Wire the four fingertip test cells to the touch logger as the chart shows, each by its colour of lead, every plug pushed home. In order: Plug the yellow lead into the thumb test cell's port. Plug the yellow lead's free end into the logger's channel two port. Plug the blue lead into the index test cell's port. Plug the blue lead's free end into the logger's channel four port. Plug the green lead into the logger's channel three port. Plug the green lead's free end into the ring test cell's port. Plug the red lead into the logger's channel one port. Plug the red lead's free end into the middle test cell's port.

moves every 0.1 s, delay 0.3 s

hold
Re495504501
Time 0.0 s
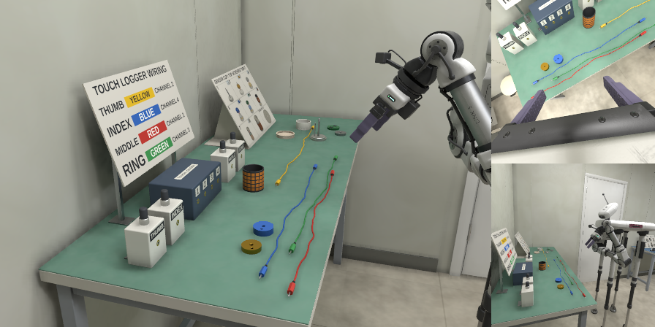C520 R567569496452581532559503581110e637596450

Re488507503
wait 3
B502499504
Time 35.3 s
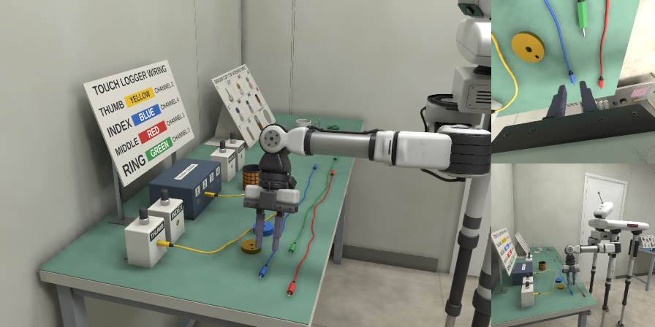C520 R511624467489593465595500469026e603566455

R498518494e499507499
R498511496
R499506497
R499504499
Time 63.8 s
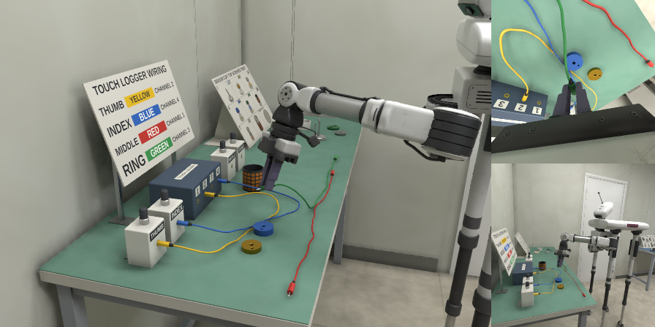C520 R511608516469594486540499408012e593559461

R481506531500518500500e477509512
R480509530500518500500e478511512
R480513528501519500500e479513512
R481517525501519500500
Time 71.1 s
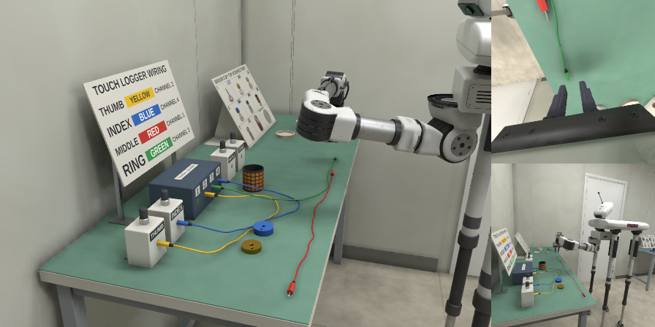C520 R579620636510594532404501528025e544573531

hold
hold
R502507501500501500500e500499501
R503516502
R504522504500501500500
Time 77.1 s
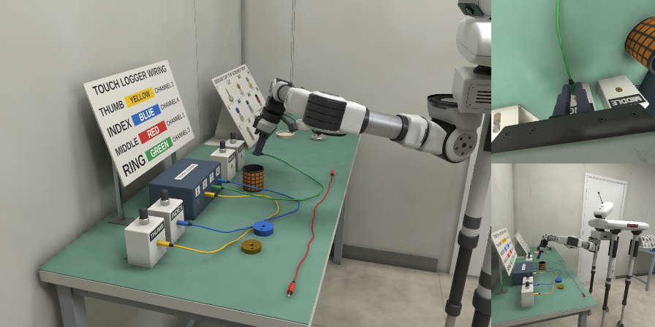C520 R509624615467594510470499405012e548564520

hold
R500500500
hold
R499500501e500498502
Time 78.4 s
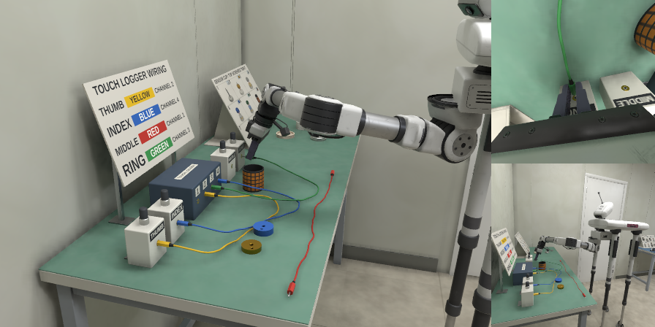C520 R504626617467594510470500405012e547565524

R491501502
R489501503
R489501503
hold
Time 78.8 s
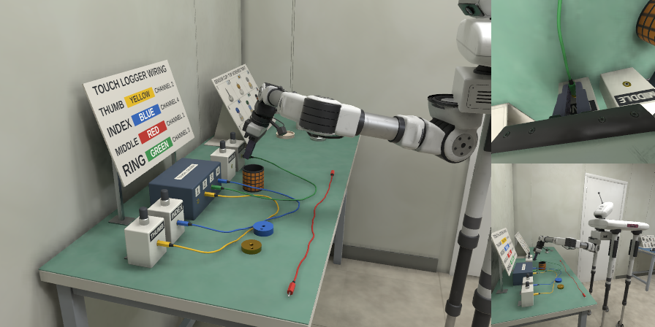C520 R502626618468594510470499405012e546566526

hold
R497501500
R501501499
R502501499
hold
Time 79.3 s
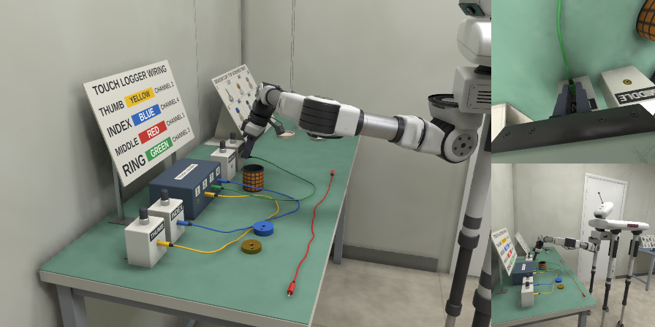C520 R501626618468594509469499405012e546566526

hold
R501500499500500499514
hold
hold
hold
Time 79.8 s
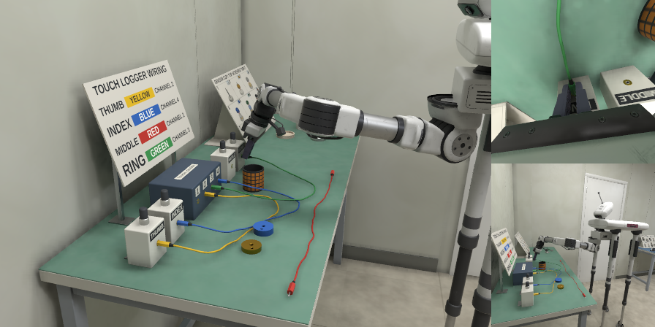C520 R501626618467594510469500405012e546566525

hold
hold
hold
hold
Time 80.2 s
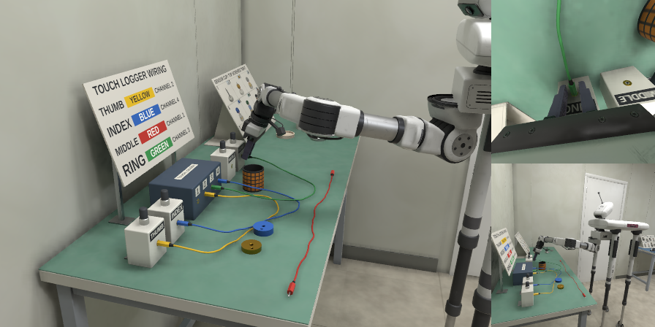C520 R501626618468594510469500405026e546567525

R504489498500499500500e502490500
R509477495500497500500e505483495
R513467485500493500500e508478488
R514465474500489500500e511477480
R513472462500487500500e513482471
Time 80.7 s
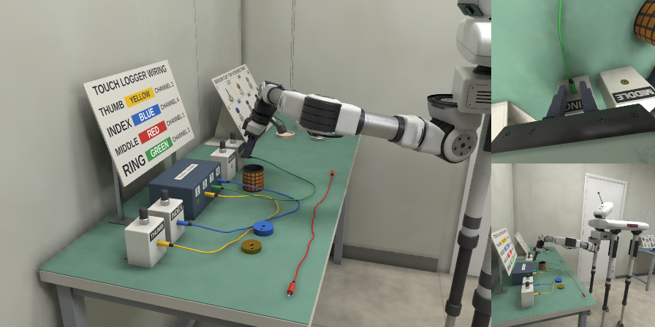C520 R504619616467594509473500404026e547563524

R511483453500486500500e511499463
R508492448500486500500e512505459
R507498447500486500500
R507500446499486499500
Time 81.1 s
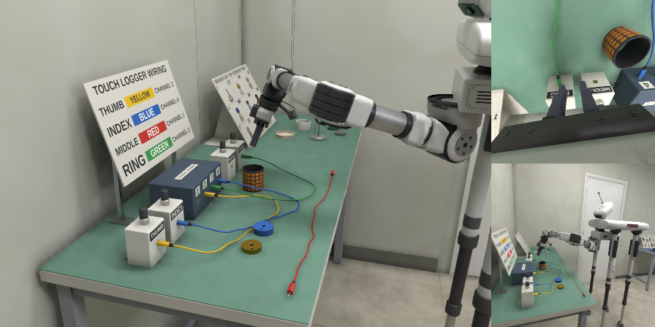C520 R508609602465594504489500401026e552557512

R506500446499487499500e521498462
R506501446500487500500e524497463
R506500446500486500500e526498464
R506500446500486500500e527498467
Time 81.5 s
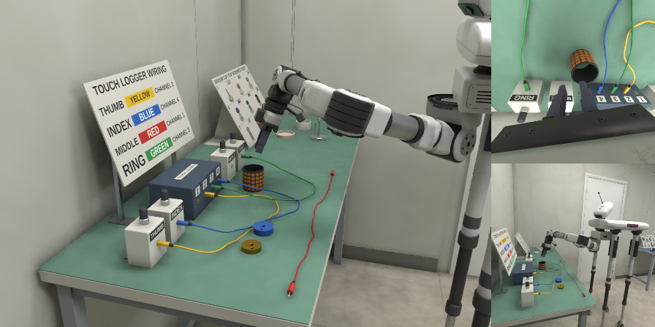C520 R511609578466594496510500400026e560557494

R506500447500486500500e528499468
R507500447499486500500e529500470
R507500447499487499500e530501472
R506500447500487499500e531501474
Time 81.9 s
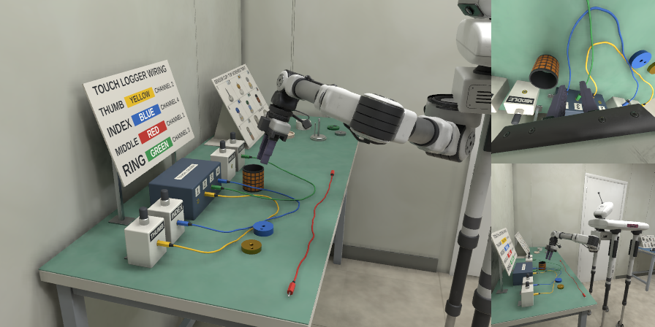C520 R513609555466594490530500405026e572556479

R506500447500486500500e532501476
R507500446499486500500e532501478
R507500447499487500500e532502480
R507500447500487500500e532501483
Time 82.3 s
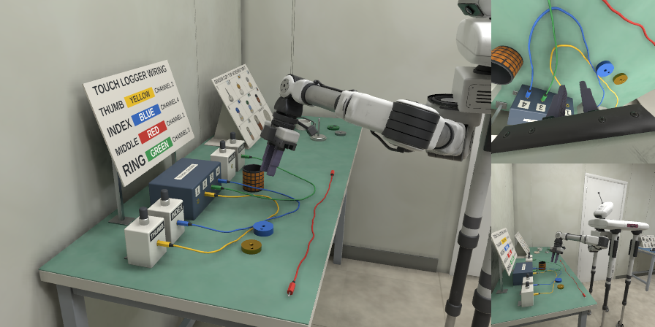C520 R516609532470594483549500413026e585557467

R507500447500486500500
R507499447499486500500
R507500447499486500500e527502489
R507500447500486500500e527500491
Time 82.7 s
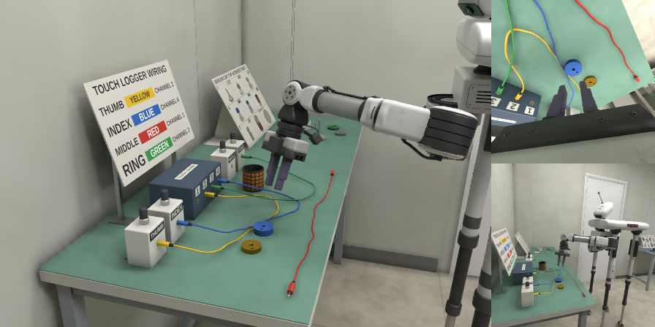C520 R519609505474594476568500426026e599558459

R507500447500487500500
R507501447499487500500
R507503448499487500500e518503495
R507508449499486500500e517504495
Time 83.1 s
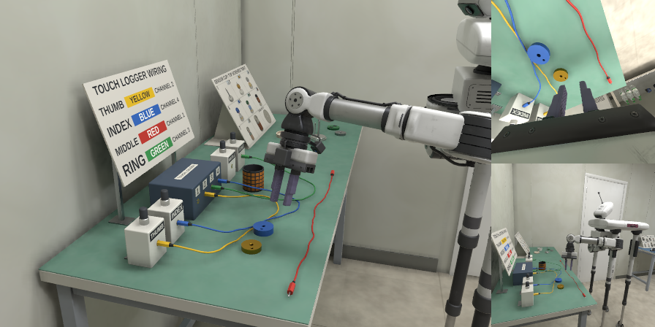C520 R521609482479594472581500442026e611559454

R507515451499486500500e514507495
R507523459500487500500e510512495
R506528468500489500500e506513496
R504526478499493500500
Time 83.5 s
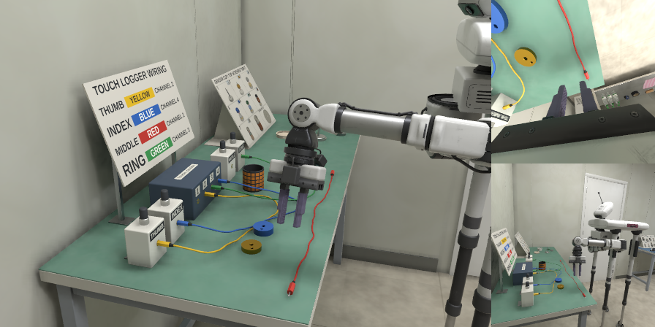C520 R524613460486593467592500460026e618562452

R502520487499496500500
R501511495
hold
hold
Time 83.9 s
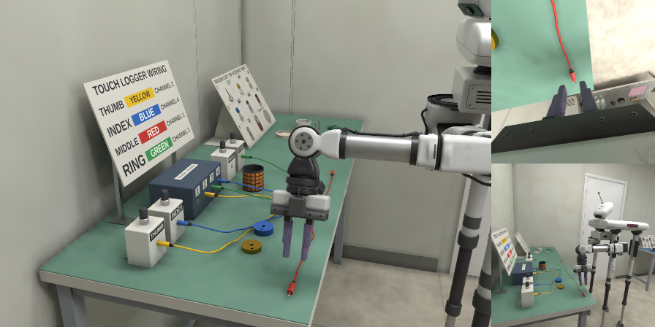C520 R525623452489593466595499468026e620567450

hold
R498508498
R497516495500499500500
R496522493
R497523492e497509499
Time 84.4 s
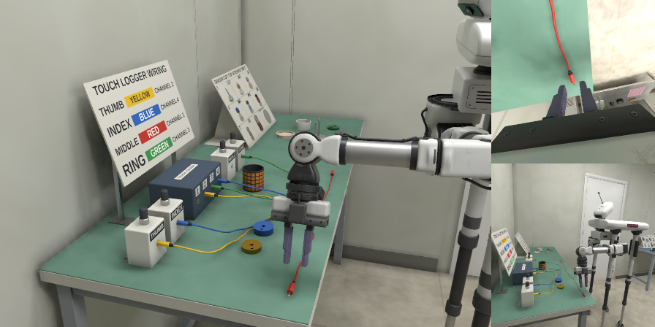C520 R525624452489593466595499469026e620568450

R498518494e499507499
R498511496e500506499
R499506498
R500503499
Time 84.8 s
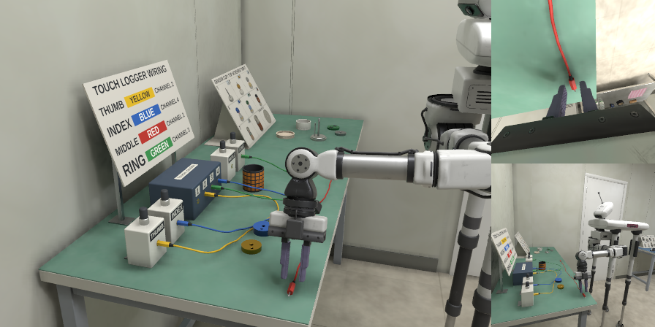C520 R524634448490593466595499470026e618573450

hold
R500501500
hold
hold
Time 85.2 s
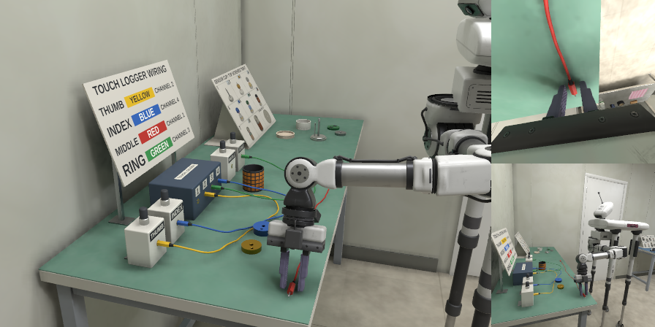C520 R523636448490593466595499470026e618574449

R500500500500499500475
hold
hold
hold
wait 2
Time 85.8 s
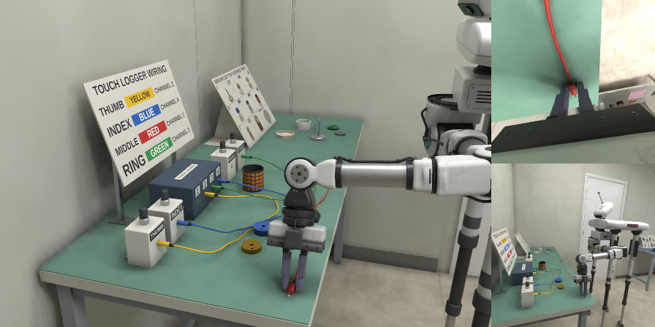C520 R523636448490593466596500470012e618574449

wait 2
R500494500500501500500
R499487500500502500500
R499481501500506500500
R498478503500510500500
R497476506500513500500e506488501
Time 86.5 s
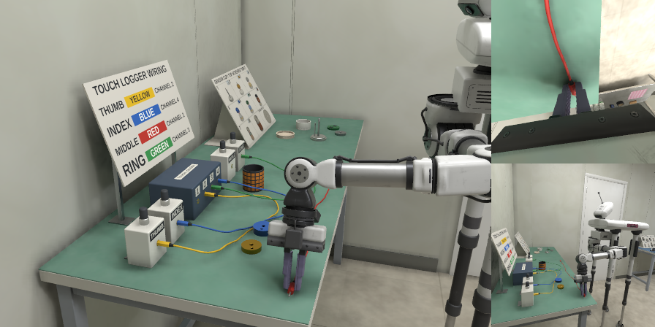C520 R523634448489593466595500469012e618573450

R495476508500514500500e504486502
R493476511500514500500
R493479514501514500500
R493482514500512500500
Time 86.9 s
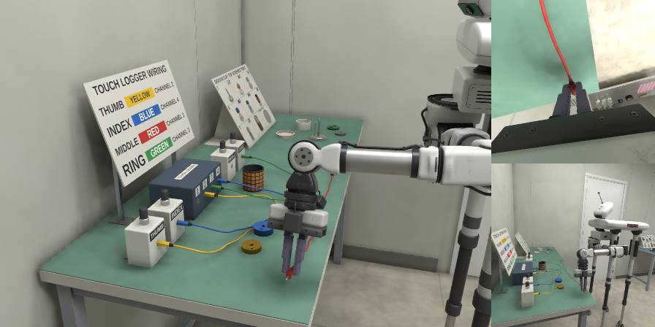C520 R522624450484593468589499455012e621568450

R495487511500509500500
R497494506
R499498502
hold
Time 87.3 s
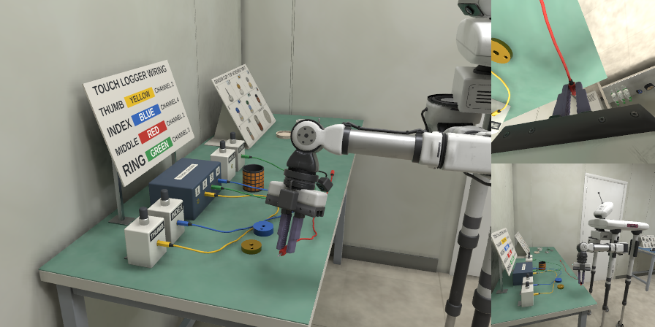C520 R519615456478593472578499437012e620565451

R500500500
R499500501500501500500
R495496508500505500500
R491490517500509500500
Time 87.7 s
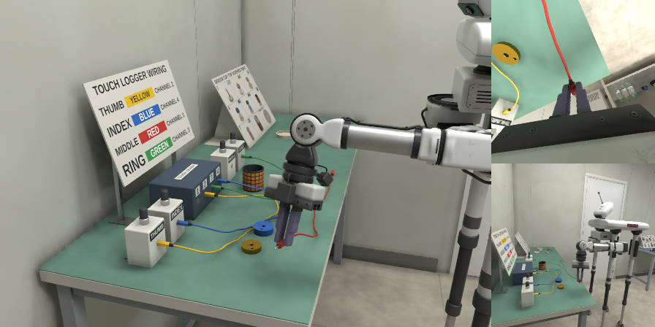C520 R519614456478593472578500437012e620565451

R486487527500514500500e489495503
R482487534500517500500e483493505
R480490538500518500500e481496505
R479493539500519500500e479500505
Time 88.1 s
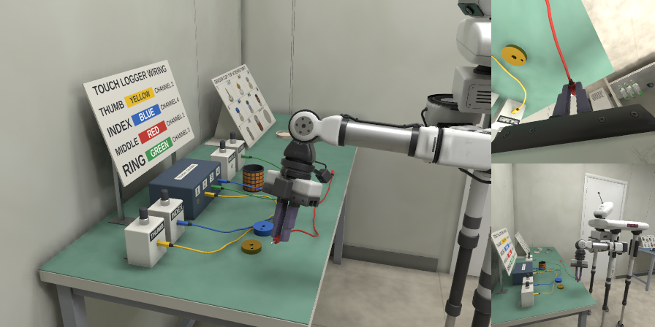C520 R516612462475593474571500430012e617564451

R479497539500519500500e479502505
R479499540501519500500e477503506
R479500540501519500500e476504507
R479501540500519500500e475505508
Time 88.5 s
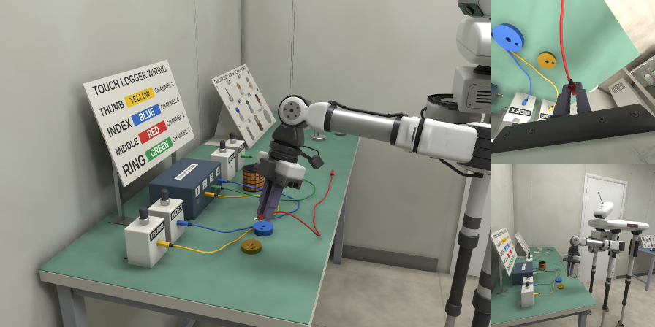C520 R508608478469593482548499413012e608563454

R480502540500519500500e475505509
R480503539500518500500e475506510
R479506538500518500500e474508511
R478510537500519501500e474509512
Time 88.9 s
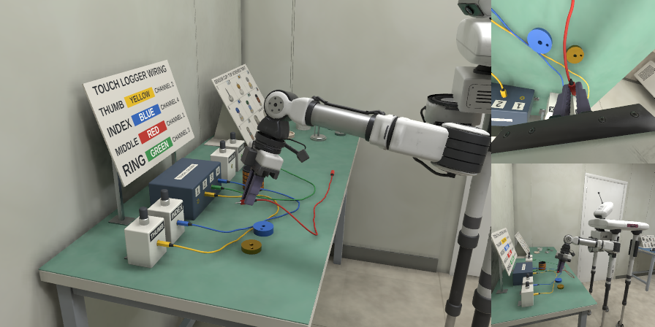C520 R498608498465594493518499402012e597565458

R478516534500519501500
R478521531501518500500
R479524526501517500500
R481526521500514500500
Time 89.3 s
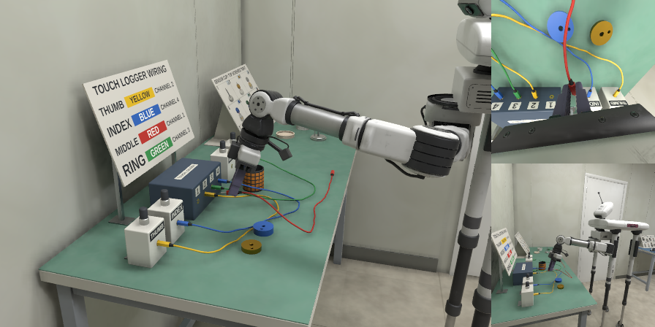C520 R489613514465593503489499401012e585569463

R485523515500508501500e485510510
R489517510e490507507
R494508505e494505504
hold
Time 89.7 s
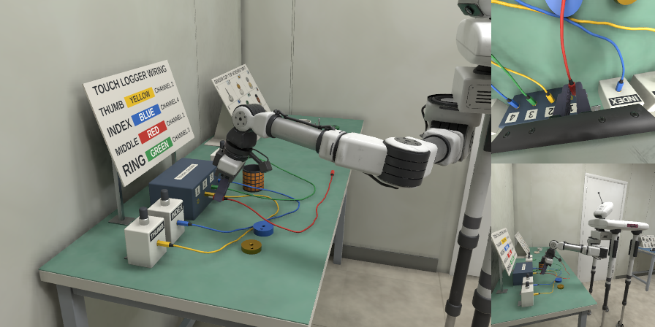C520 R482622524466594511470500404012e577576468

R500500500
hold
R500500500
R498501502
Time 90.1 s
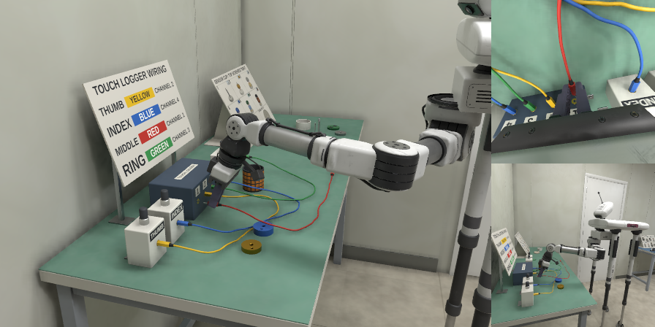C520 R479625526466593511470500405012e575578469

R496501505
R495501506
R494500505
R494500504
R494500503
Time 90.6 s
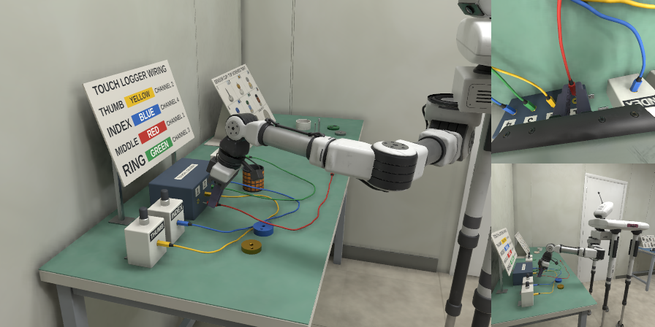C520 R478626527466593511470500405012e574578471

R493500502
R493500502
R492500502
R491500503
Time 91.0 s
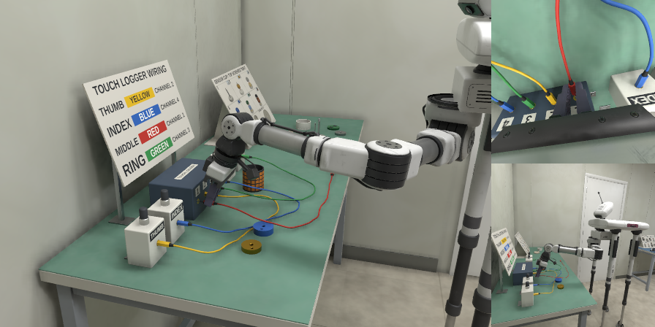C520 R476626528466593511470500405012e571578473

R491500503
R490501503
R492501502500500501500
hold
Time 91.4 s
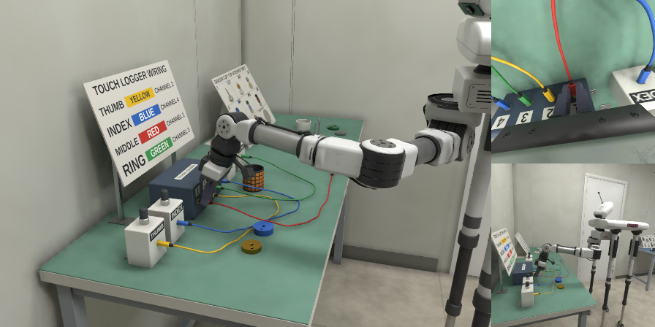C520 R473626529467594511470500405012e569579475

hold
R498501500e501497499
R502501499
R503501499
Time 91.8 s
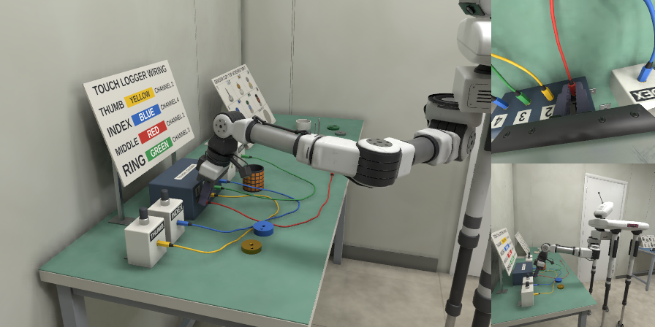C520 R472626530468594510470500405012e568579476

hold
hold
R503500500500500499515
R503500499500500499513
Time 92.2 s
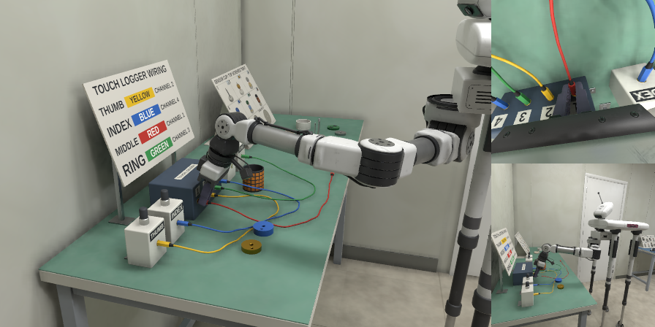C520 R472626530465593511470500405012e569578475

hold
R503500499
hold
hold
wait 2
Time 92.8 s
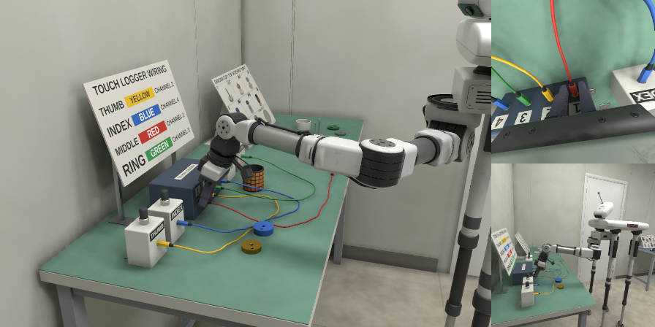C520 R473626529466593511470500405025e570578474

R504489499500501500500
R510477500500503500500
R520467504500509500500
R529465511500515499500e514484490
R536473519499517499500e513486491
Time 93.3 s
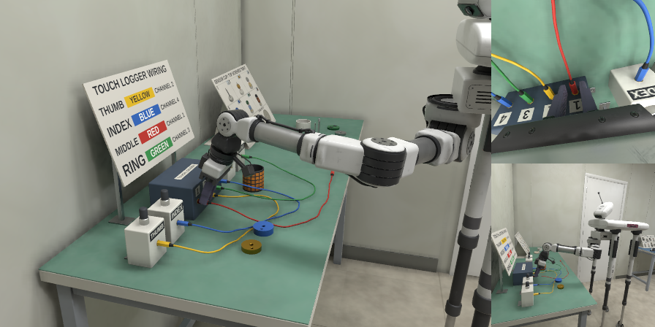C520 R476619529466593512466500406025e571576473

R540483527499517499500e511493492
R541492532500517499500e509499493
R541497534500518499500e506501495
R541500535500518499500e503503497
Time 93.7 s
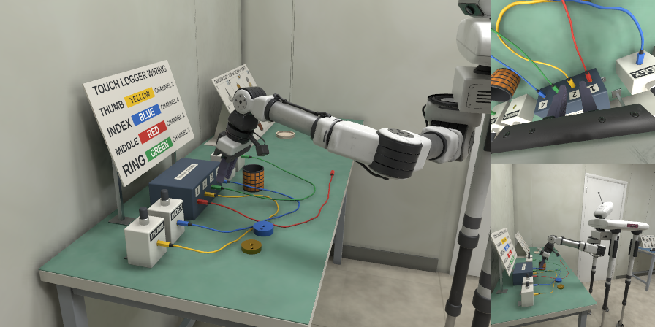C520 R490609537470594518447499415025e577571469

R541501536500518499500e501504498
R542501535500518499500e499504500
R542501535500517499500e497502502
R541500535500517499500e495502503
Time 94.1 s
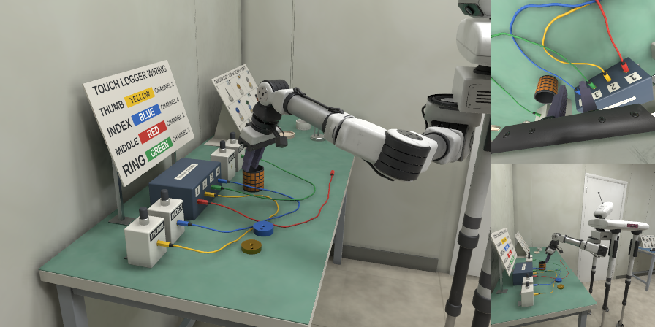C520 R510609553477594525424499435025e578572468

R541500535500518499500e492501506
R541500535500518499500e490500508
R541500534500517499500e488500510
R541500534500517499500e485501513
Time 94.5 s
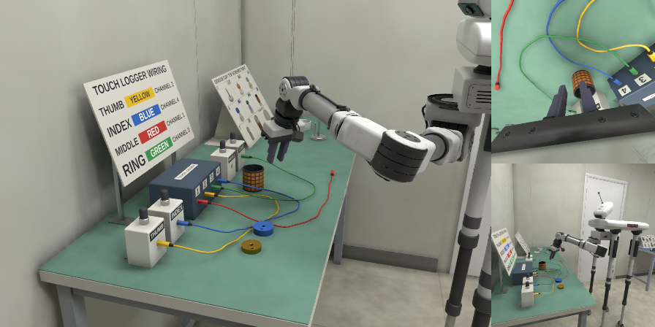C520 R529609568485594530410499457025e576572469

R541501534500518499500e484498515
R542501534500518500500
R542502534500517500500
R540509532500517499500
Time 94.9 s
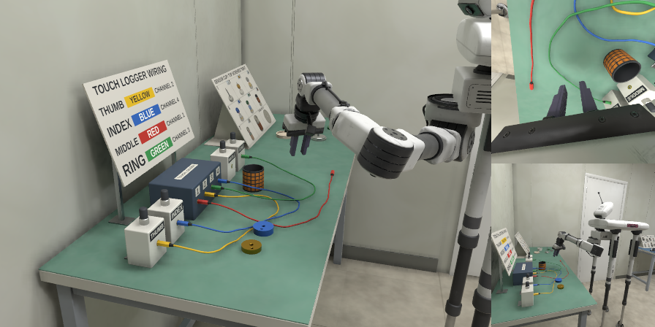C520 R545609580493594532402500479025e570571475

R538516530500517499500e480504524
R533523526500516500500e482507522
R527528520500515500500e485511518
R518526513500510499500
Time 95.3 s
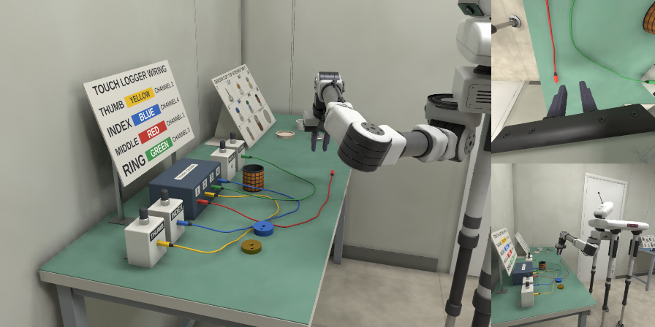C520 R563613594502595532400500505025e561572485

R510519508500505500500
R505510504
hold
hold
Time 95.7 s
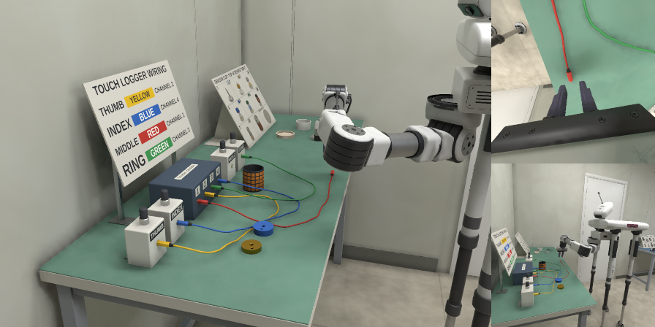C520 R572624600507595532402500521025e556576492

hold
R501508501500501500500
R502517502500502500500
R503522504
R503523505500501500500
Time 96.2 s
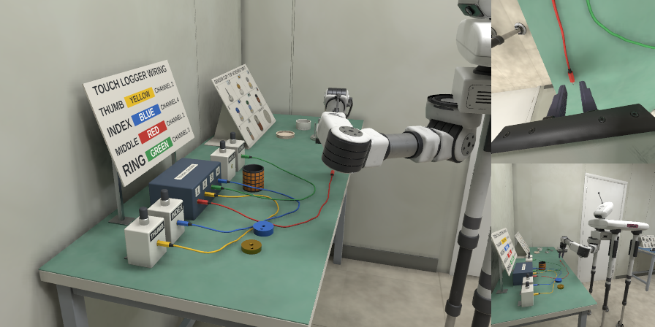C520 R572624601507595532402500521025e556577492

R502518505
R501511504
R500506502e499499502
R500504501
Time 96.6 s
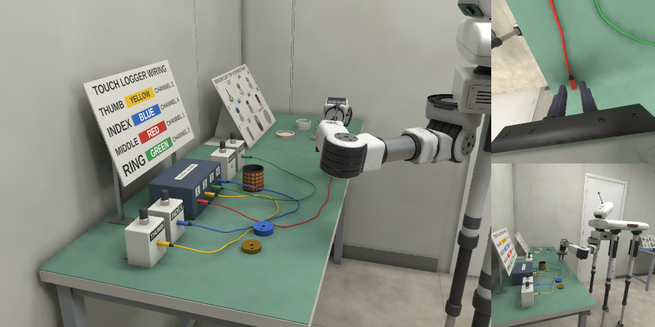C520 R573634602508595531403500523025e554582494

hold
hold
R500501500500500500476
hold
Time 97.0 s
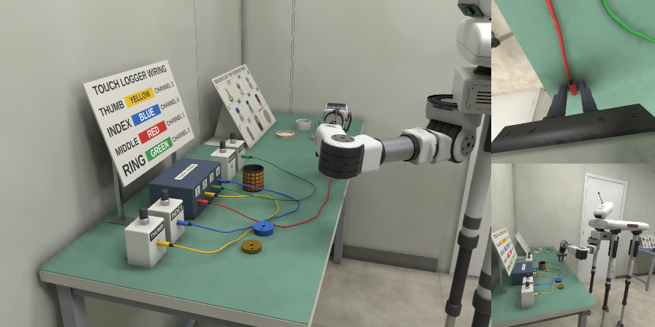C520 R573636603507595531403500523025e554582495

hold
hold
hold
hold
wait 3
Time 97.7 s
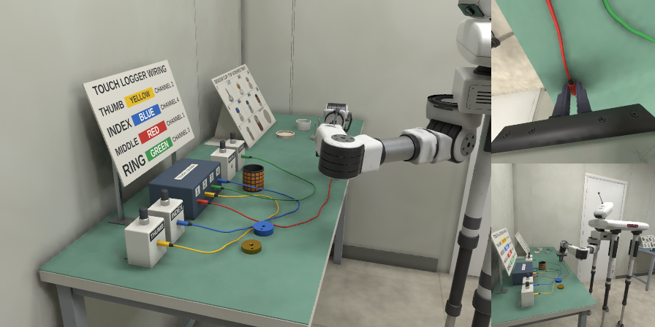C520 R573636603508595531403500523012e554582495

hold
R499495501
R499488501500498500500
R498481500500494500500
R497478499501490501500
R493476499501488501500
R490475498500487501500e504479498
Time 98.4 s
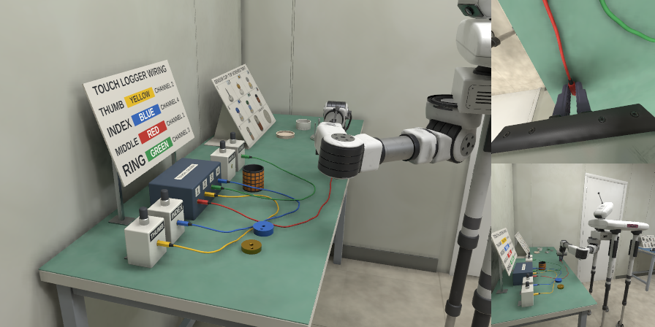C520 R573631603506595532402500519012e554580495

R486476498500486501500
R484478497500486502500
R485483497500488501500
R488488498500491501500
